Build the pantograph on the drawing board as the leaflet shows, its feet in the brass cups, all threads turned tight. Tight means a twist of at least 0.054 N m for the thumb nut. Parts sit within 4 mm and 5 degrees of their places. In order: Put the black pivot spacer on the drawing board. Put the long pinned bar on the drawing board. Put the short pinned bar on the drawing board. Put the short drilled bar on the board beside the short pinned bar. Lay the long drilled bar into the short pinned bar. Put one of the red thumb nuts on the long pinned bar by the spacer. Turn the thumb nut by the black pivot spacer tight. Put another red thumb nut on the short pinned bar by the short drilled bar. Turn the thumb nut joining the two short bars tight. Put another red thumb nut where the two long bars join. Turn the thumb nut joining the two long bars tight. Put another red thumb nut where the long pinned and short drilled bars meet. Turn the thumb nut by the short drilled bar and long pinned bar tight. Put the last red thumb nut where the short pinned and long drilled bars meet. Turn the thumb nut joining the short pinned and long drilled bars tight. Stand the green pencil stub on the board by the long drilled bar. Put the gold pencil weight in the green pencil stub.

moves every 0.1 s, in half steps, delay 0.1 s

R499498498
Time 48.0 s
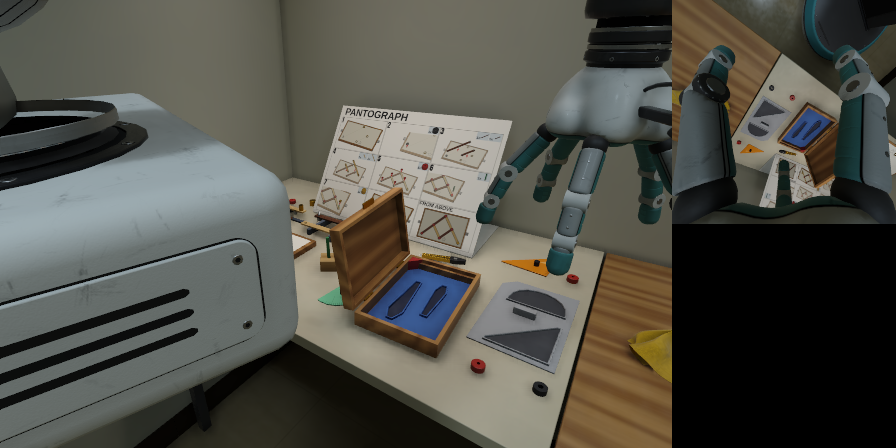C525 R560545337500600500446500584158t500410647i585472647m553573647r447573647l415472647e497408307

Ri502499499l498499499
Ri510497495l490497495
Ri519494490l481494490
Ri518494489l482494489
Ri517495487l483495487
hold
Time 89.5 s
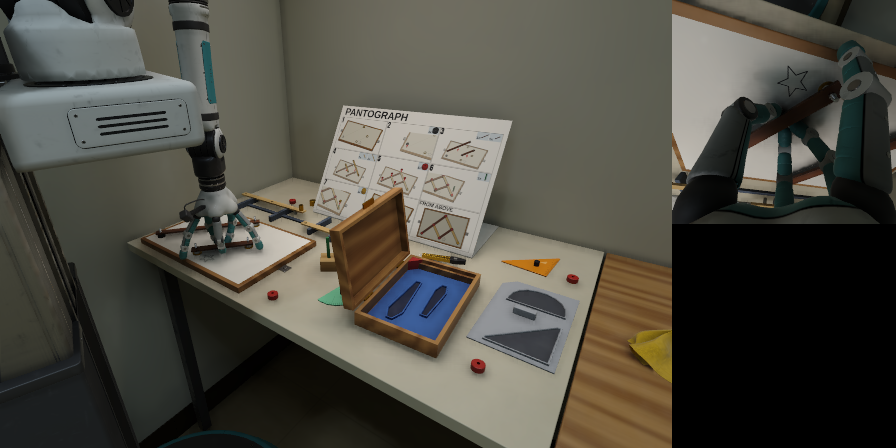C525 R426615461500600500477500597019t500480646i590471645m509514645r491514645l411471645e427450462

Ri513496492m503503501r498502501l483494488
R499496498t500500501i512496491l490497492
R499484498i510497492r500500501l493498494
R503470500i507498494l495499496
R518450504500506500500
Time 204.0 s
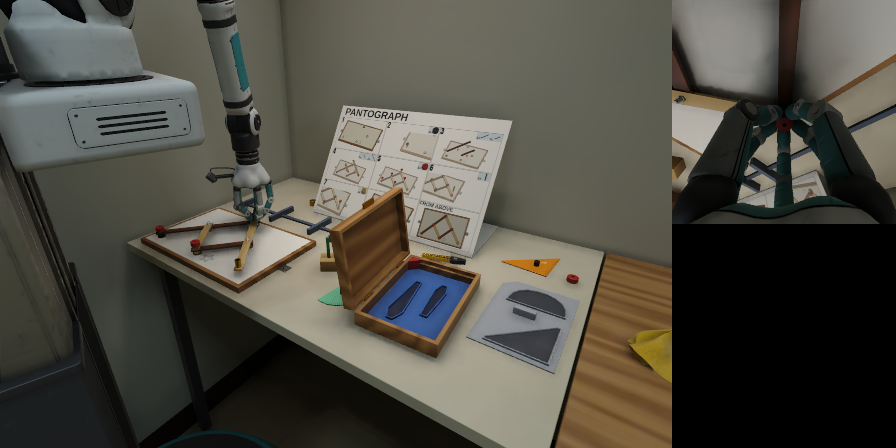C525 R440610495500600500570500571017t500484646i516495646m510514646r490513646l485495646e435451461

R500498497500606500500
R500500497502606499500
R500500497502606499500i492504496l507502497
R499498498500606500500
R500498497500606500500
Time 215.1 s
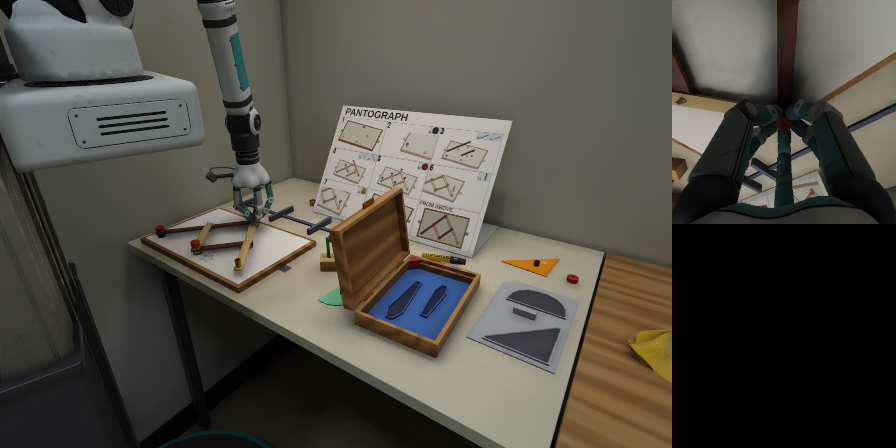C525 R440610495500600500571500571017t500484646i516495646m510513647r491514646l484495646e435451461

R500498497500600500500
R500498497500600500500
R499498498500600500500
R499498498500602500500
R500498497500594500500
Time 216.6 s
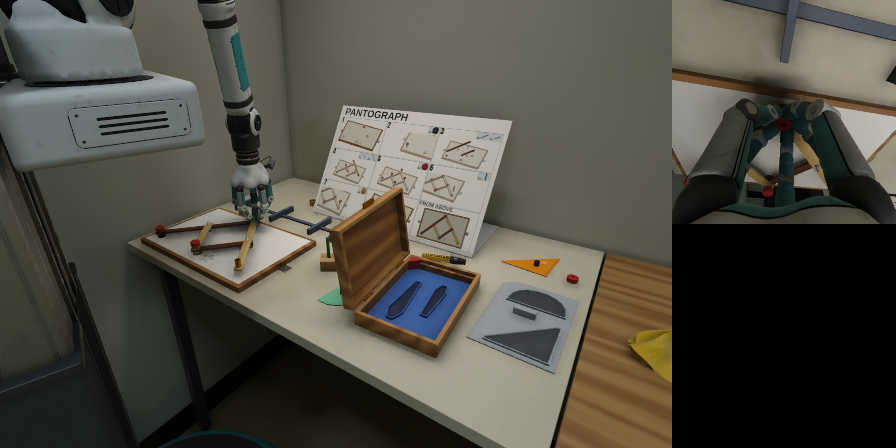C525 R440610495500600500514500401017t500483646i514492645m513509646r494515645l483500646e435451461

hold
Rt500506498i495505497m492497497r500492497l511497496
Rt500503499i498501499m497499499r499497499l505498499
Rt500500499i500498500m501500500r500501500l500500501
Rt500500499r499501500l500499500
Rt500500499i501499499m500501499l499499499
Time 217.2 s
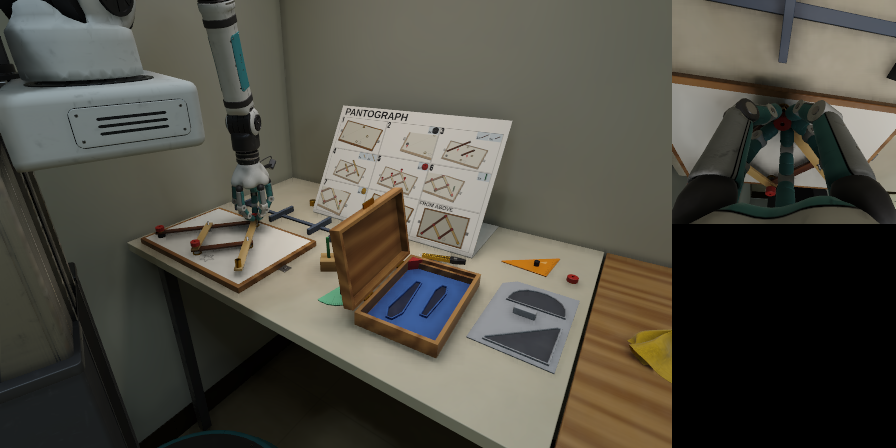C525 R440610495500600500513500401019t500481647i516495646m513510646r494516645l481500647e435451461

Rt500499500i501499500m500502500r498501500l499498499
Rt500498500i503499500m501503500r497502500l497498500
Rt500496500i504499500m502504500r497503500l496497500
Rt500497500i503499500l497498500
Ri503499501m501505501r497501501l498497500
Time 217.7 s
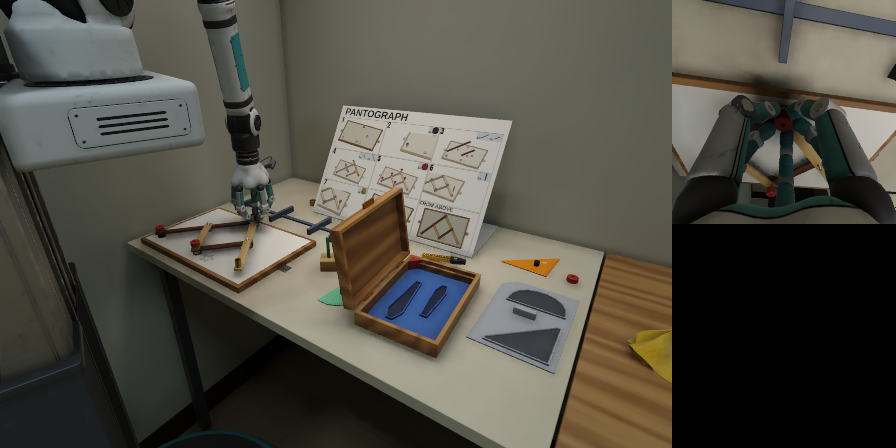C525 R440610495500600500512500401025t500478646i519494645m514513646r491518645l478498646e435451461

R499496496r497500501l500497500
R500484497m499504501r497500501l500497501
R505470496i501500500r497500500l500497500
R518458491497502500500i501500500r498500500
R538454484493502498500t500502500i499501500m498499500r500499500l502499500
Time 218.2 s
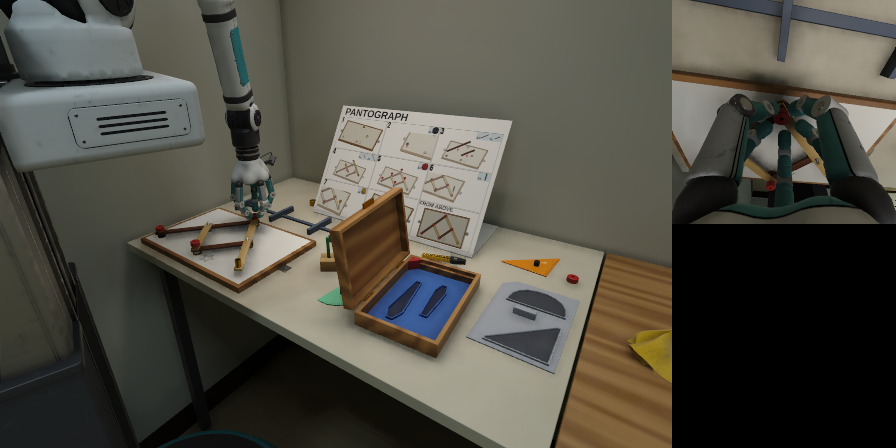C525 R441606495500600500512500401029t500477647i521493646m514518647r487519646l477493647e435449460

R564468475483504497500t500505500i496501500m497496500r502497501l504501500
R587488466476506498500m497496500l504501500
R601498455469508498500t500505500i496501500m497495500r503496500l505502500
R604498445466508498500t500505500i496502500m497495500r503495500l505502500
R602498439465508496500t500505500i496502500m496495500r503495500l505502500
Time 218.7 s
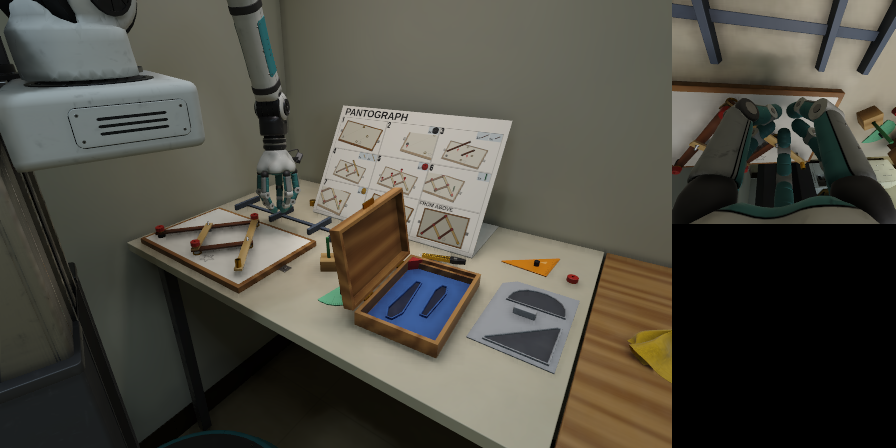C525 R462601486501598480507480402019t500483647i518494646m510514647r489515647l482494647e445447456

R599500432465508496500t500505500i495502500m496495500r503495500l505501500
R594500425466510498500t500505500i495501500m496495499r504495499l505501500
R589500422469510498500t500505500i495501500m496495499r504495499l505502500
R584500415476508498500t500505500i495502500m495494502r504495500l506502500
R579500409484508499500t500506499i494502499m496494501r504495500l506502499
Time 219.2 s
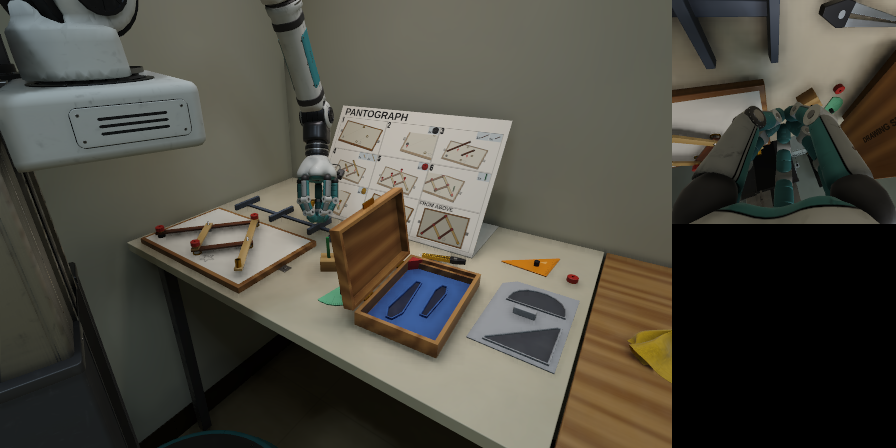C525 R488601467499588452498452412005t500490647i512496648m506508648r493509648l488496648e462456453

R575498402492508499500t500506499i492503500r505493501l509503501
R567500398496508501500t500503499i491503501m495493497r505493500l509503500
R554506408499506498500t500507496i491503494m493491495r508490494l511503493
R542514422499504498500t500508496i490503493m495494497r509489494l511503493
R527528445i490503492m495493496r508489494l510503493
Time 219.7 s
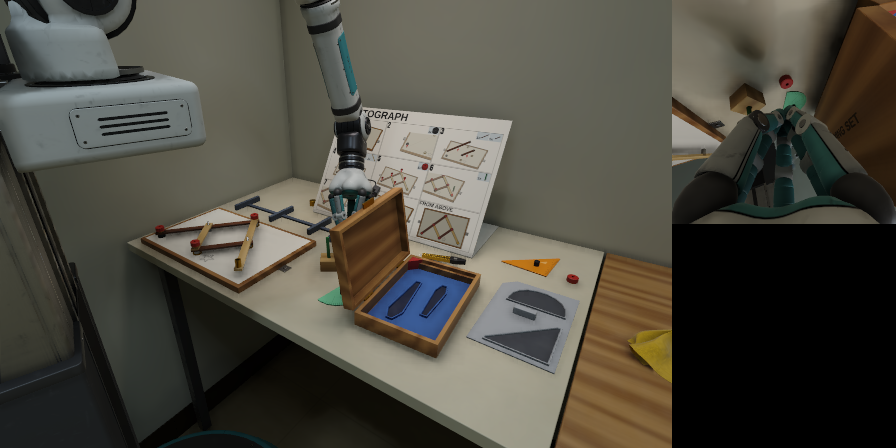C525 R506602442495585447492447415001t500492648i511496651m503504650r493509652l490497651e477457443

R516540468500502500500i490504493
R506536485i491504494r508489494
R501524494m496494496r507489494
R499510498
Rt500506496m497494496l510504494
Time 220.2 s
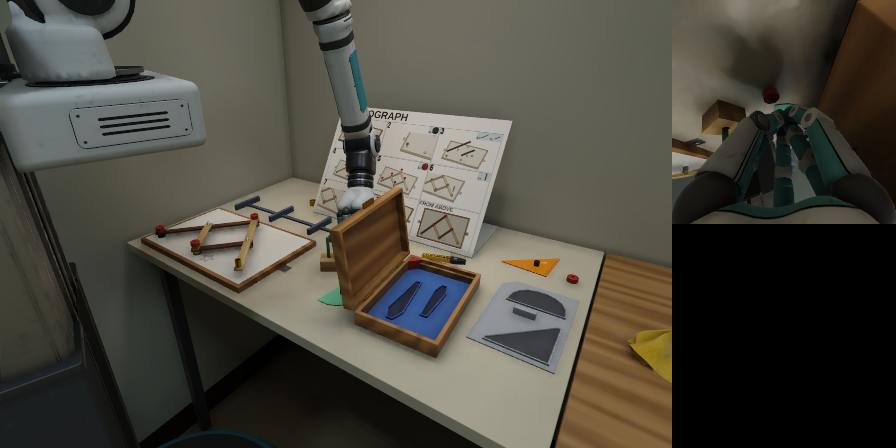C525 R509610436494585447491447416000t500492648i512496649m503504649r492508652l490497650e483464440

Rl509504495
Ri491503495r507490494
Ri492503495m498494497r506490494l509504495
hold
R499500498t500506497
Rl508504495
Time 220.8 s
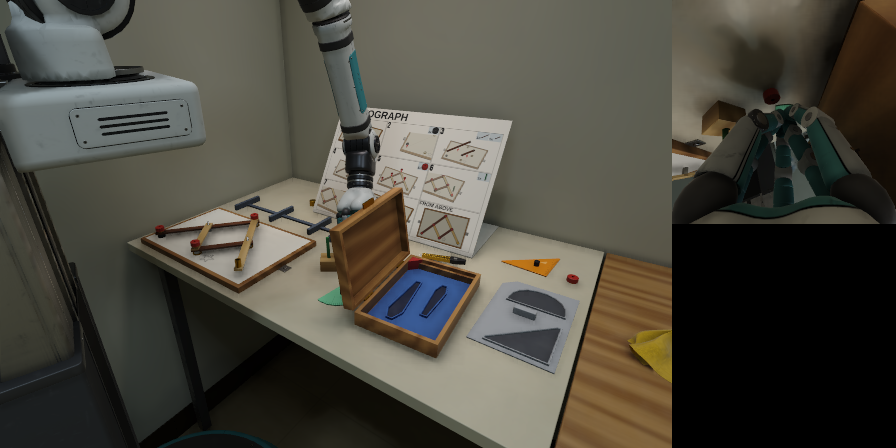C525 R509610436494585447491447416000t500491648i512496649m503503649r492508652l489497650e483464440

Ri492504495
Rt500505497m499495498
Ri493504495l508504495
hold
R499502498l507504495
R500506500t500505497r507490495
R502508499
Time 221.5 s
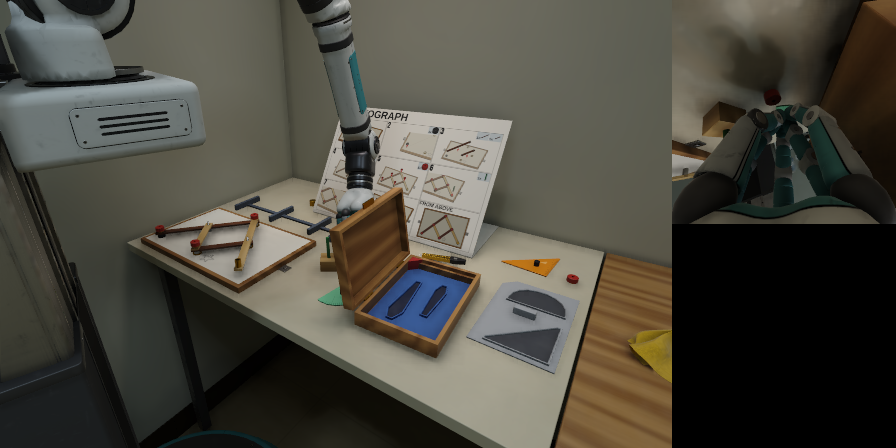C525 R509611436494585447491447416000t500491647i513496648m503503649r492508651l489497649e483464440

R502508499i493503496
R500510497t500504497m499495498l507504496
R498510497
R498510497m500495498r506490494
R499508498i494504496l506504496
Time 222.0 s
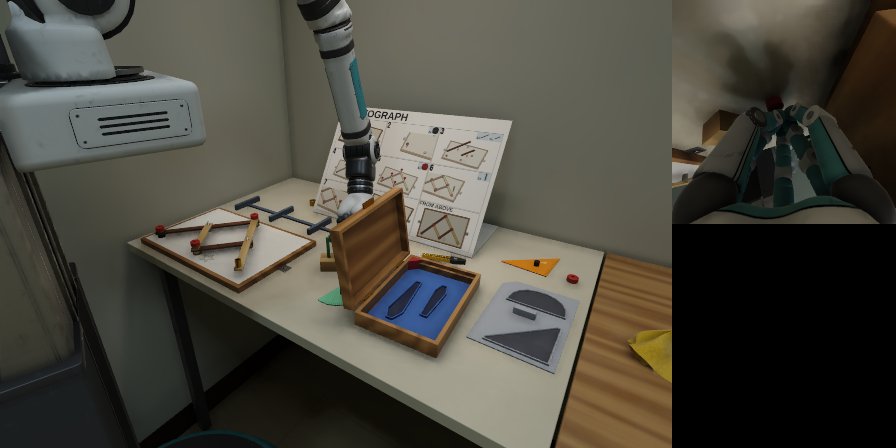C525 R509614436494585447491447416000t500491647i513496648m503503649r493508652l489497649e483467441

R500506497
R500508497m499496498
R500510497
R500496497i494503496
R499494496t500502499l505503497
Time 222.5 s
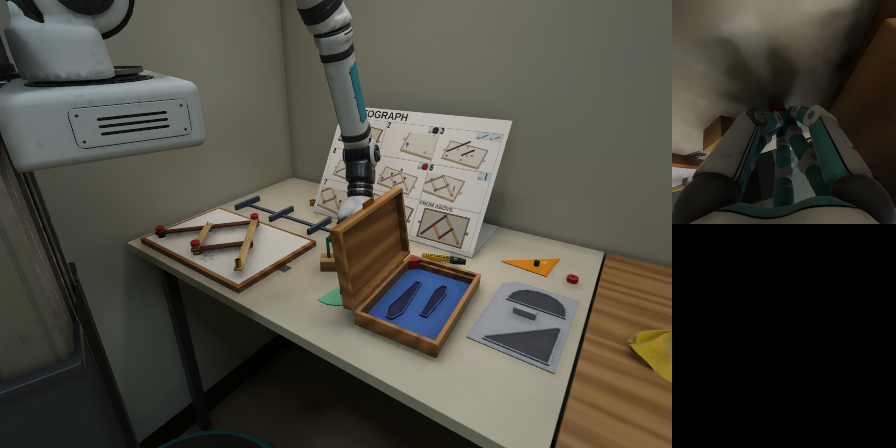C525 R509615437494585447491447416000t500493645i513497648m503503649r492509652l489498649e483469441

Rt500503498r507490494
Ri495503496m500497497r507490495l505504496
Rt500503498
hold
R500500500m500496497
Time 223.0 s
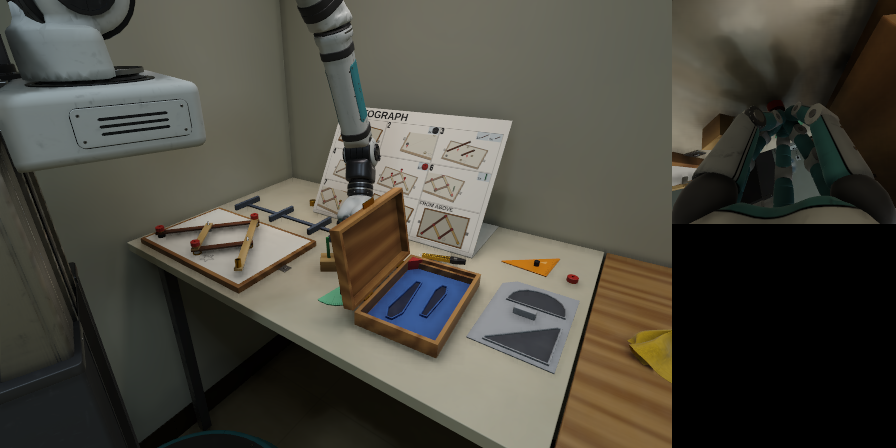C525 R509615436494585447491447416000t500491646i514496647m504503649r493508652l489497648e483468441

R500500503r506490494l504503497
R499500508t500495501i504500500m503500502r502494498l497501499
R498498514t500498501i502501500m503500501l501502502
R499498518t500498501i501501500m502500502l500502501
R500500520i500500499l502503500
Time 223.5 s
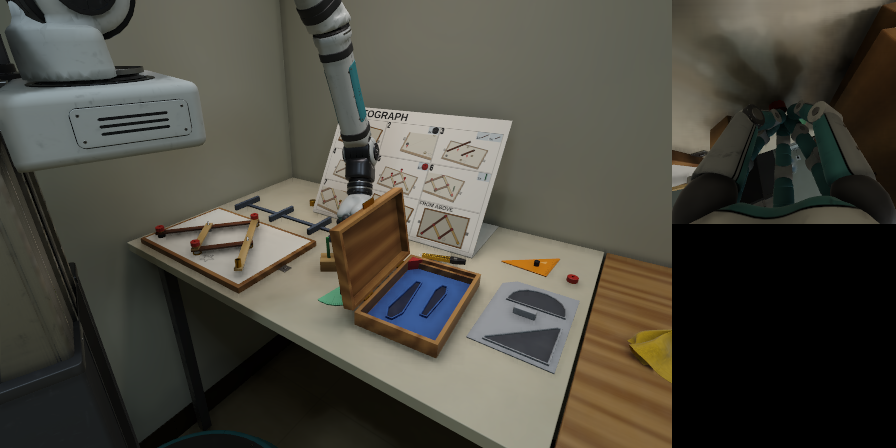C525 R509615439494585447491447416002t500490646i518496647m506504650r493508652l487497650e483469442

R501500522t500500501m500500499l503503499
R499498523t500500501m499499498
R499498523t500500501i505499499m499500498
R499498523t500501501m500501499
R499498523t500502500i505499500
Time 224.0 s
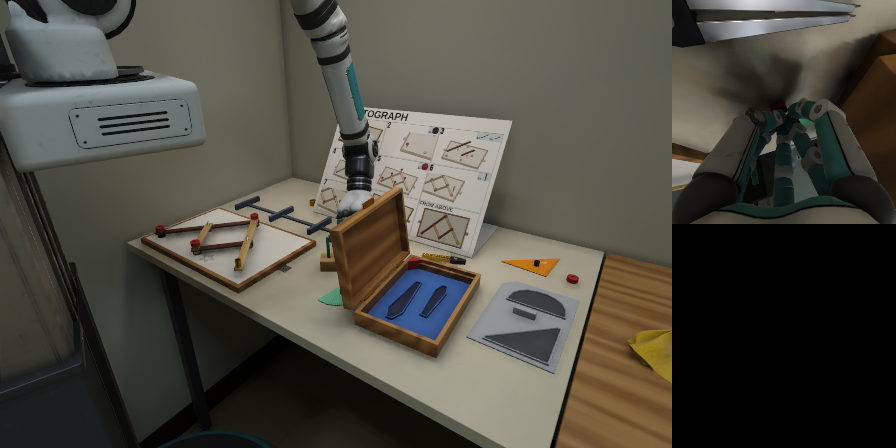C525 R509615446494585447491447416001t500492646i520495646m507503650r494507651l487497650e481471444

R500500520t500500499i504498500m499500499r502494497
R500500517t500501498i497500498m495495497r505490495l506504495
R500498513i495501498m494495497r506490495l508504495
R499498508t500504498i492502497m491493495r507488493l511505493
R500498503i493502497m491493494r508488492l513505493
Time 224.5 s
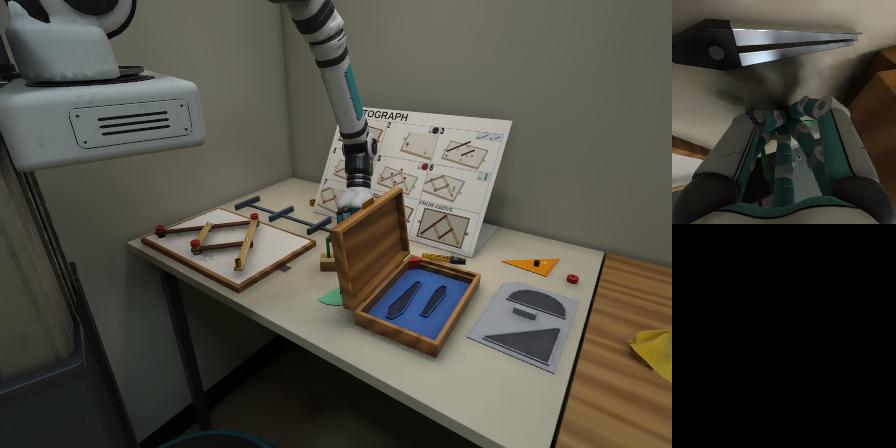C525 R509615451494585447491447416000t500492645i520495645m507502649r496506651l488497649e479473446

Rt500506497i493502497m490492493r509487492l515506492
R500494497t500506497i493502497m489491493r509486492l516506492
R500488497
R499480498t500506497m488491493r509486491l516506492
R499476498t500502499i500501501m492496497r504492496l510504496
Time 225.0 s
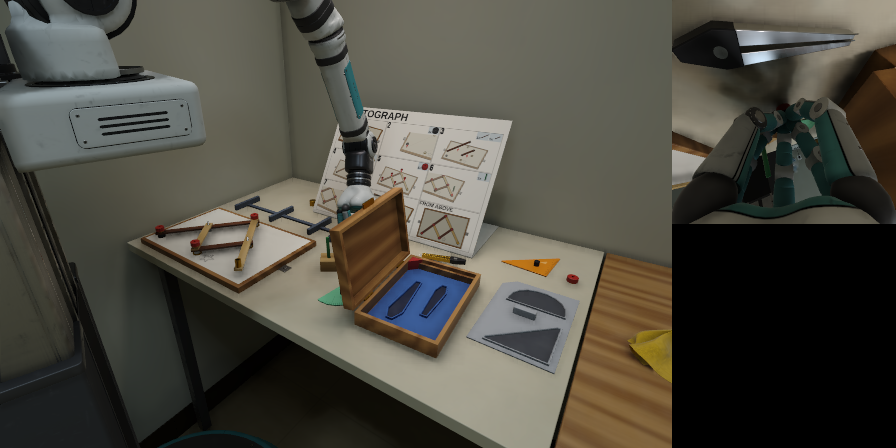C525 R509614451494585447491447416000t500492646i516494644m507501649r497505650l490496649e479473446

R499478498i501501501m493497497r503493496l508504495
R499482496
Rm493497496
R500496497m494497496r503493496
Rr502493496
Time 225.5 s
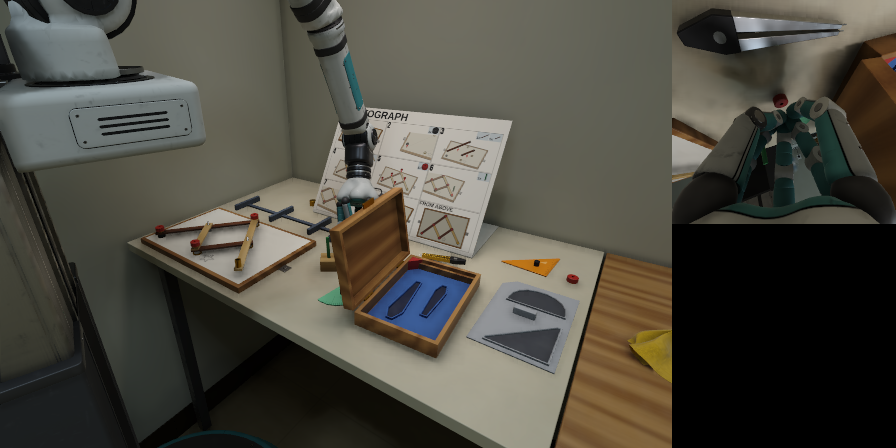C525 R509610451494585447491447416000t500491646i518494645m508501649r497504650l489496650e478468445

Rm494497497l508505495
R499496498502500499500t500502499m497496498r501494497l507504496
R499492498504500499500t500496499i501500500m501502499r496500499l500502497
R499488496509500498500t500488500i504499501m508512499r489510499l490499498
R500490493516500498500t500484500i505499501m512517498r486515497l485497497
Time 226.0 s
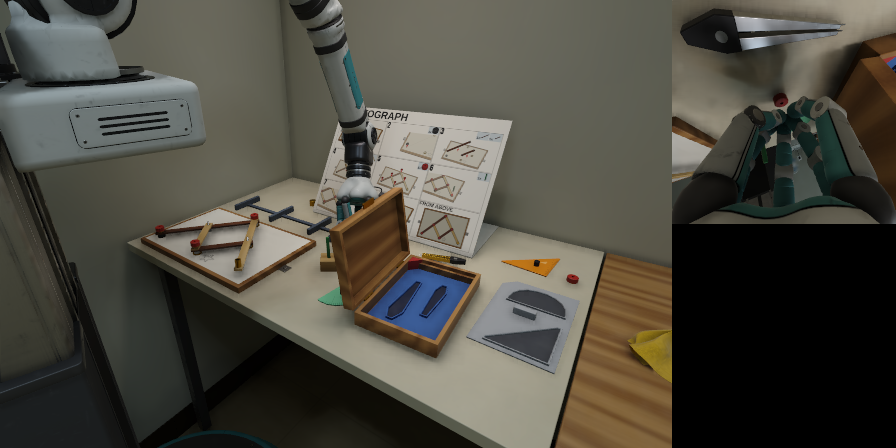C525 R509609451495586449491449415001t500490645i520493646m509502648r496505650l487495649e478467445

R498494491520502497500t500488501r486515498
R500496490525504497500m504511500r493510499
R499496488529504496500m499505500l497499500
R499498486530506497500r501501500l500499500
R498498484530506497500l501500500
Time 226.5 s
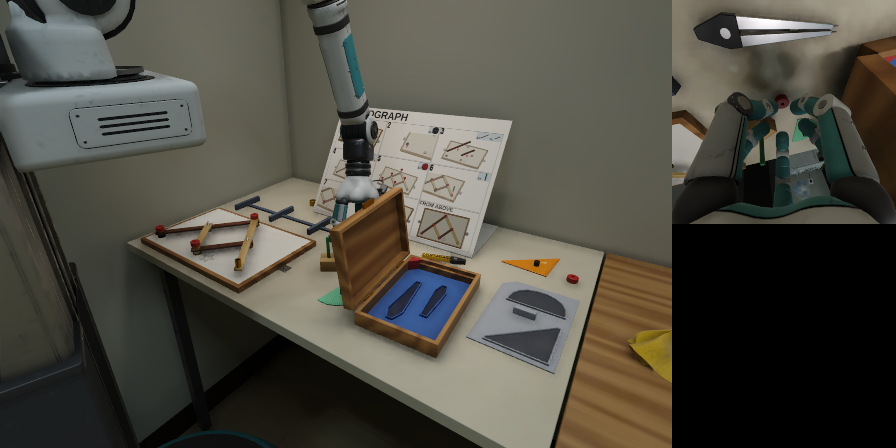C525 R509608450496595469488469406035t500475646i524493647m517519647r483520647l474493646e480457440

R498498484529506496500m499500500l502500500
R498498484529506496500i499500500m499500500r501500500
R499498486526504495500m499500500
R500502487522504496500m499500500
R498516491515504496500l501500500
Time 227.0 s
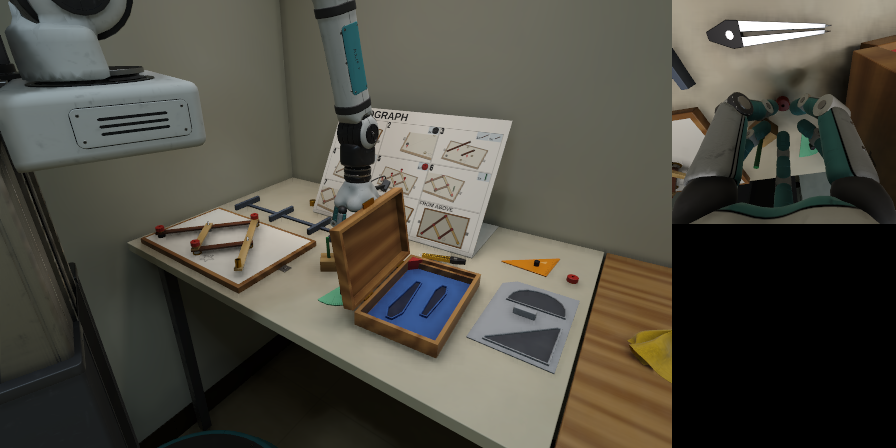C525 R509608447499600494482494402034t500475646i523493647m516520647r484520647l475493646e484449431

R501526494510502497500m499500500r501500500
R499526496m499500500
R498520497
hold
R499502498
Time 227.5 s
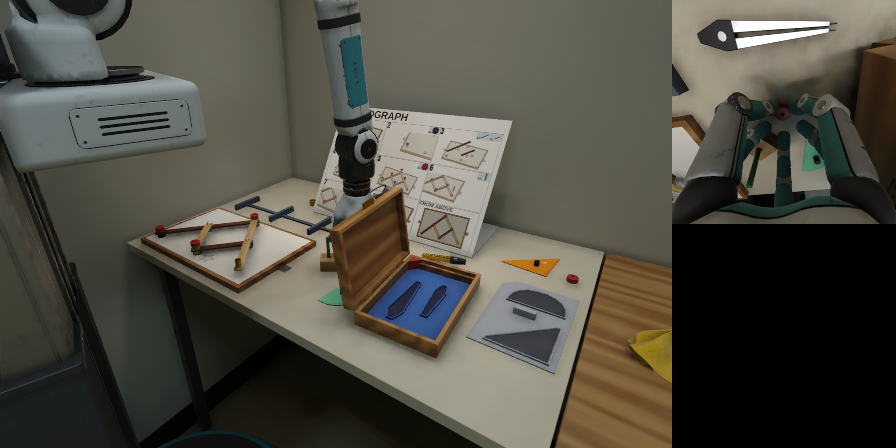C525 R509614447500600500481500402033t500475646i523493647m515520647r485520647l476493646e487453430

hold
hold
R502504499
R502510499
R500514497
R499514498t500501500i498500500m498498500r502498500l501500500
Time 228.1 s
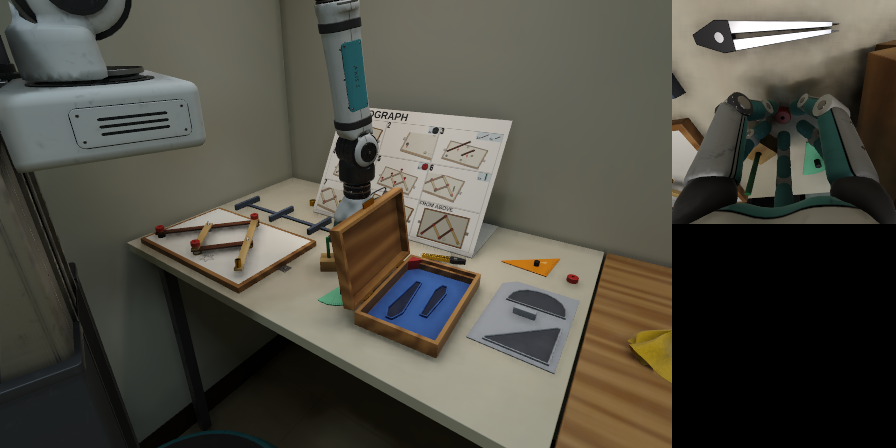C525 R509616447500600500481500402033t500475646i523493647m515520647r485520647l476493646e487455430

R499510498t500505500i495501500m496496500r504495500l505501500
R499506498t500508500i495502500m496496500l508502500
Rt500505500i495502500m497495500r504495500
Rt500505500i495502500m497495500r504495500
Rt500504500i495502500l504501500
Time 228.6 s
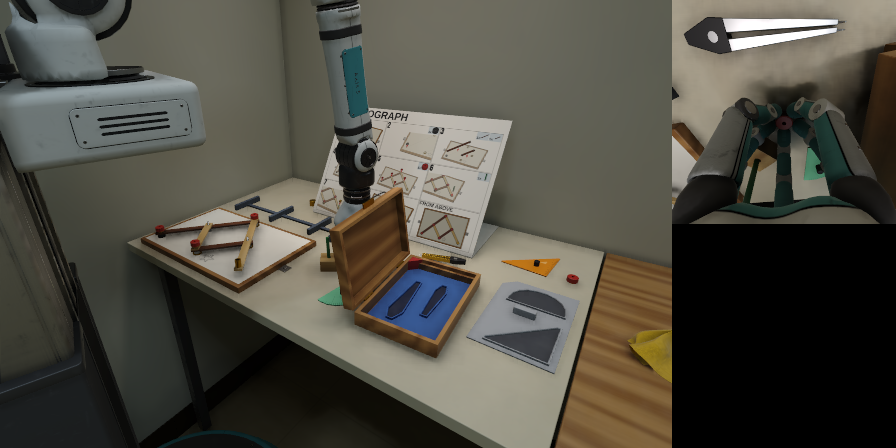C525 R509618447500600500481500402021t500482647i518494647m511515647r489515647l483494647e488457431

Rt500503498i496501497m497496497r503496497l504502498
Rt500504497i494502496m496494495r504494495l506502496
Rl506502496
Rm496495497
Rm497496497
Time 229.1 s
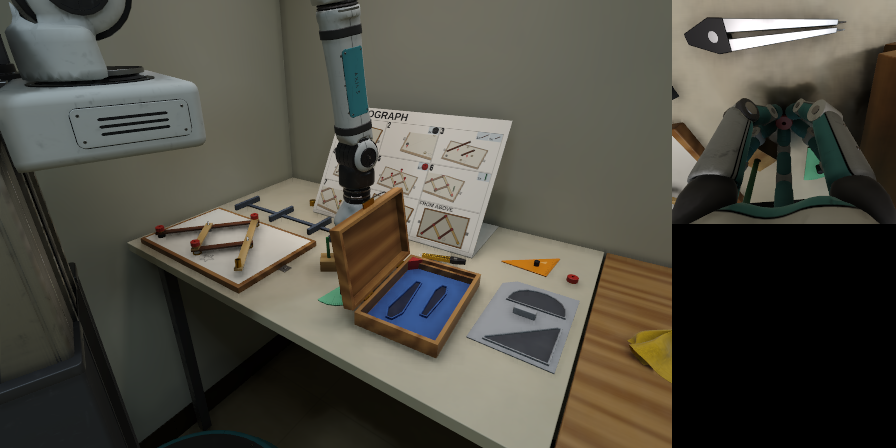C525 R509618447500600500481500402018t500483646i516495646m510513646r490513646l484495646e488457431

hold
hold
R498484501
R498464507
R496436515
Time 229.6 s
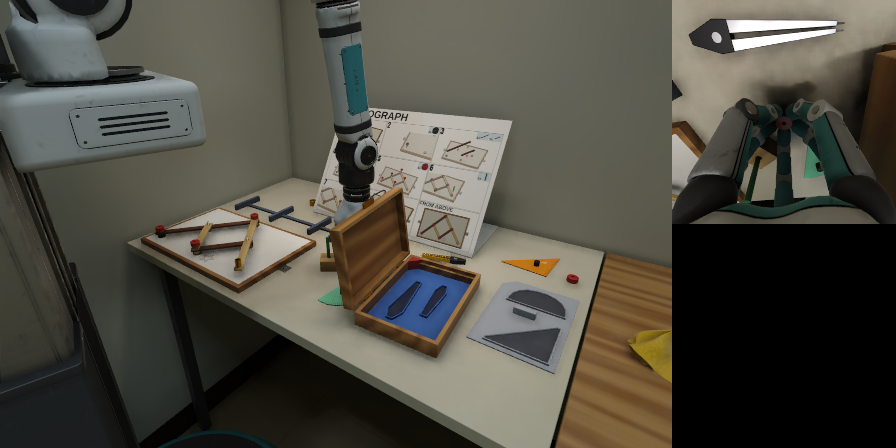C525 R509616448500600500481500402018t500483646i516495646m510514646r490513646l484495646e488456431

R494416519
R496410518t500505497i493502496m496495497
R496420515500498500500
R497444510500494500500l506502497
R494470505500486503500
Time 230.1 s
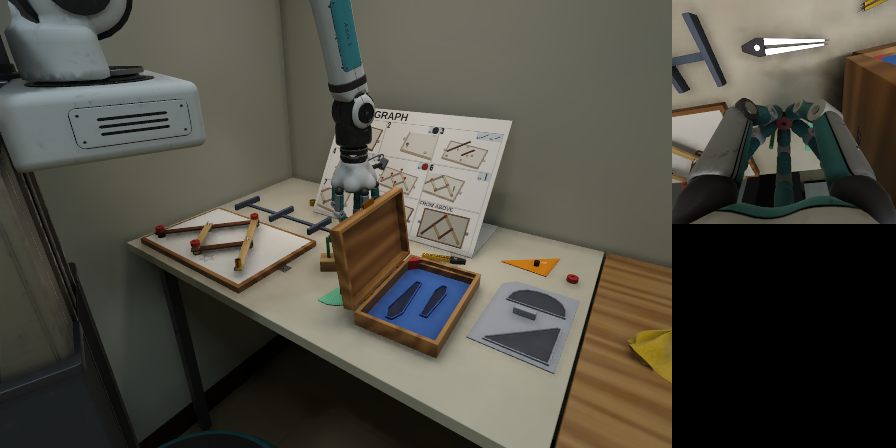C525 R508596452501600500482500402018t500483646i516495646m510514646r490514647l484495646e479440428

R490488503500466503500
R485496506500446500500
R478498507500424500500
R470498507500408500500
R463498507500398500500
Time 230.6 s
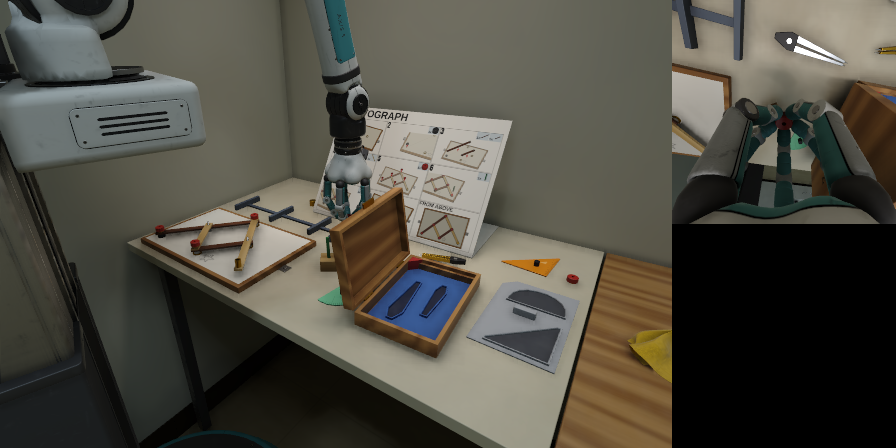C525 R504594454500600500530500405018t500483646i516495646m510514646r490514647l484495646e476436429

R458500511500394500500
R451500511501394502500
R447498512501394502500
R441498514500392500500
R435498516502392499500
